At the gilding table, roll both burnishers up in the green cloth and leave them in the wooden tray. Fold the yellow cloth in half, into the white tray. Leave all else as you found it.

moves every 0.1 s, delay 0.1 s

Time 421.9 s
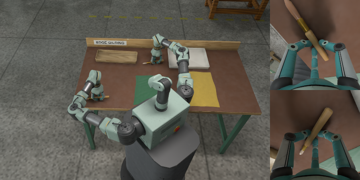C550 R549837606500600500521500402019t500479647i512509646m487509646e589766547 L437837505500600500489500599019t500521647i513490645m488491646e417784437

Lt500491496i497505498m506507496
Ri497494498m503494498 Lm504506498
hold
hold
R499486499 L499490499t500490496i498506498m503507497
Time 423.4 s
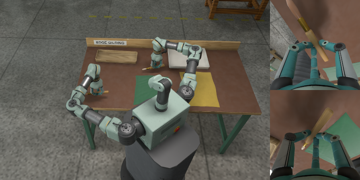C550 R547824575500600501510501400013t500478647i507508644m493508643e610759542 L437822505500600500489500599014t500521647i510491644m492491644e416775438

R452497446500508501500
R452498446499508501500
R453499448499508501500
R459504456499507500500 Li497505497m503507497
R467512465499506501500
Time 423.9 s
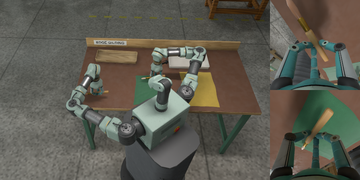C550 R545823548500600501499501400013t500478647i507508644m493508643e615760541 L437822505500600500489500599014t500521647i510491644m492491644e416774438

R479520478e497508507
R489526487
R496527494
R498525497
R499517499
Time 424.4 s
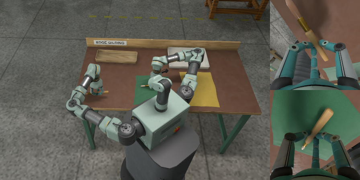C550 R544831533500600500493500400013t500478647i507508644m493508643e613764542 L437822505500600500489500599014t500521647i509491643m492491644e416775438

hold
Li498506498
hold
hold
hold
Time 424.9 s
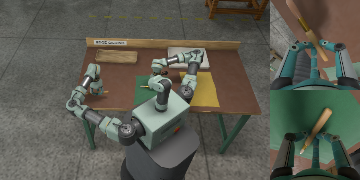C550 R544836532500600500493500400013t500479647i507508644m493508643e613766542 L437822505500600500489500599014t500521647i510492643m492491644e416774438

R500499499t500506498i498496498m501496499
Rt500501500i500499500m500499500
R500498499t500499500i501500500m499500500
R500497499t500497500i502501500m498501500
R499496499t500497499i503502500m497502500
R499494499t500496500i508504501m492503501
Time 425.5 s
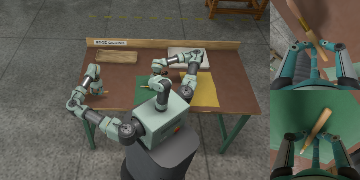C550 R544836532500600500493500400016t500476647i508509644m492509643e613766542 L437822505500600500489500599014t500521647i510492643m492491644e416775438

R499489499t500497500i510503502m490503502 Lm502508498
R499481499t500501500i510502502m491502502
R499472499m493501502
R499466499i504500501
R499468499
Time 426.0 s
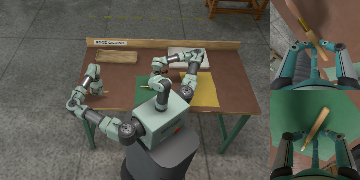C550 R544830532500600500493500400032t500474647i519513646m481513646e613764542 L437822505500600500489500599014t500521647i510492643m492492644e416775438

R499474499
R499484499i501500500
Rm499500500
hold
hold
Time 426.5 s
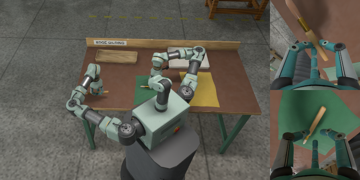C550 R544821532500600500493500400033t500475647i521512646m479513646e614760541 L437822505500600500489500599014t500521647i510492643m492492645e416774438

hold
hold
hold
R500499499
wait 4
B500501494
B501501482
B502502468
B502503456
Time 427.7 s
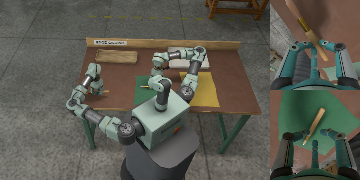C550 R546821532500600500491500400034t500475647i521513646m478513646e616760540 L438822507500600500491500600014t500521647i510492643m492492645e416775441

B502505445
R499498499 Lt500489495i499506498 B503505435
B504506427
B504506421
B504506418
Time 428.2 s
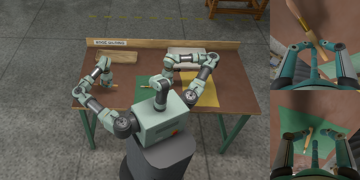C550 R564821530500600500474500403034t500475647i521513646m478513646e636760523 L453822523500600500508500600014t500521647i510492643m492492644e421775465

B504506417
B504506419
B504506423
B504505429
B503505436
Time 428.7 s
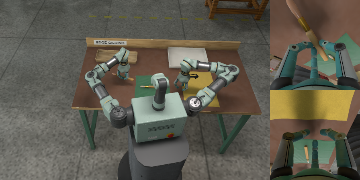C550 R594821518499600500445500416034t500475647i521513646m478513646e659760492 L487822546500600500538500592014t500522647i510492643m492492644e437774497

B502504446
B502503458
B502502471
B501502485
R499499500500500499500
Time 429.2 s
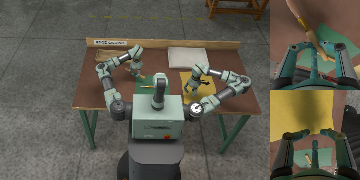C550 R609821508499600500432500427034t500475647i521513646m478513646e668760470 L508822554500600500554500584014t500522647i510492643m492492644e450774515

hold
hold
hold
R499499500500499500500 L501499499
R496498507500496500500 L508499497500496500500i499505499m502509497
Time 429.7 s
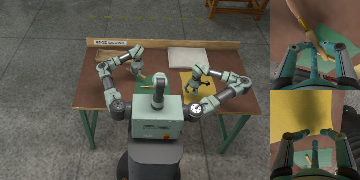C550 R609821507500600500431500428034t500475647i521513646m478513646e668760470 L509822554500600500554500584014t500522647i510492643m492492644e451774515

R492496515500492500500 L517499494500492500500
R487495528500485500500 L532500489500487500500
R483493539500480500500 L544500486500482500500e534503510
R480493547500475500500 L553501483500479500500e542504511
R478492551501473500500 L557501482500477500500e545501510
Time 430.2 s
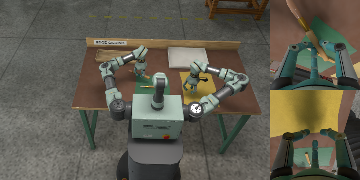C550 R606820515500600500442500419034t500475647i521513646m478513646e664758476 L518822551500600500543500590014t500522647i510492644m492492644e457776517

R477491552501472500500 L556502482500477499500e544502508
R477491552501472500500 L552504483500479499500
R478492549501474500500 L541509487500483499500
R480492544501476500500 L528516490500488500500
R484493535501481500500 L515522494500493500500e515511500
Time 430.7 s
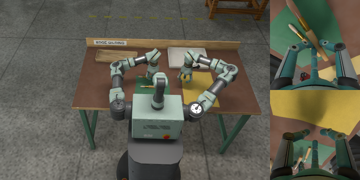C550 R598817537500600499478499403034t500475647i521513646m478513646e651753491 L540824544500600500514500599014t500522647i510492644m492492644e475777520

R489494524501487500500 L507525497
R494497513501493500500 L502524498
L500522498
L499514498
L499506499
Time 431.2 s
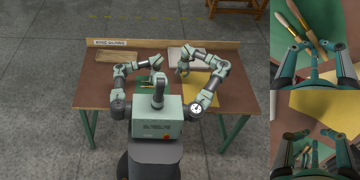C550 R594816548500600500496500400034t500475647i521513646m478513646e643752497 L544834543500600500507500600014t500522647i510492644m492492644e478782519

hold
hold
hold
Rt500496500i504502500m496502500 L499498499t500494498i500503499m501504499
L499497499t500501500i499500500m501500500
Lt500501500i501499500m499499500
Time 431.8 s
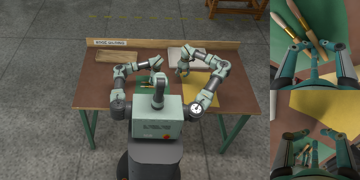C550 R594816548500600500496500400038t500473647i523513646m477514646e643752497 L544836543500600500508500600015t500522647i510492644m492492645e478784519

L499496499t500502500i503499500m497499500
Rt500499500 L499496499t500503499i504498500m496498500
L499494499t500504499i506497501m491496501
R499498499 L499484499t500502500i507498502m491497502
L497474501t500499500i507498502m492498501
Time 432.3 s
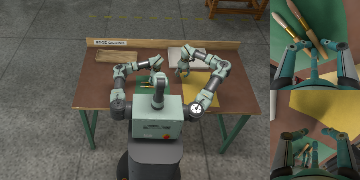C550 R594816548500600500496500400043t500471647i525515646m475515646e643752497 L544835543500600500508500600026t500527647i515489644m486488645e478783519

L485469510m495499501
R498499499 L471472521t500498500i503499501
R492501502 L456483532
R483504507 L448494539m499500500
R472509513500501500500 L446502541i501500500
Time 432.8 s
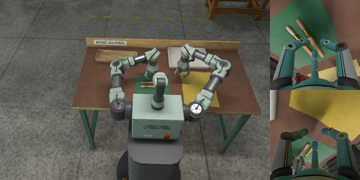C550 R593816549500600500496500400043t500470647i525515646m475515646e643752498 L535825550500600500508500600033t500525647i521488646m480487646e473775520

R463513517 L448505539
R456516520500502500500 L458504531m499500500
R453517522500502500500 L469502522
R454516522500502500500 L482500512
R459515520
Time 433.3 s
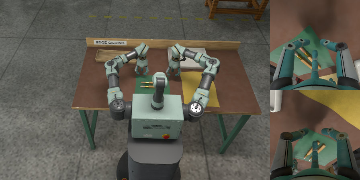C550 R577823557500600499494499400043t500470647i525515646m475515646e629756507 L517827565500600500508500600034t500525647i521488646m478487646e464773519

R468511515501501500500
R477508510501501500500
R487504505
hold
hold
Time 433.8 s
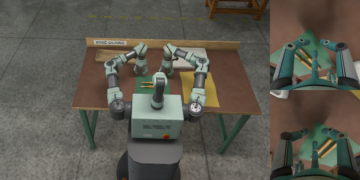C550 R566827563500600500493500400043t500470647i525515646m475515646e615759513 L516827566500600500508500600034t500525647i521487646m478487646e464773519

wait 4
R501498498 L501499499
hold
hold
hold
R500499499
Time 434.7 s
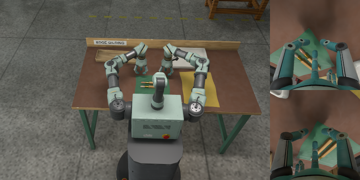C550 R566827563500600500493500400043t500470647i525515646m475515646e615760513 L517827566500600500508500600034t500525647i521487646m478487646e464773519

hold
R500500499 L500500498t500504500i504498500m496498500
R500508499 L500507498
R499516499 L499516499
R499523499 L499523499
R499524499 L499524500t500501500e503520498
R499520499 L499520499e503519498
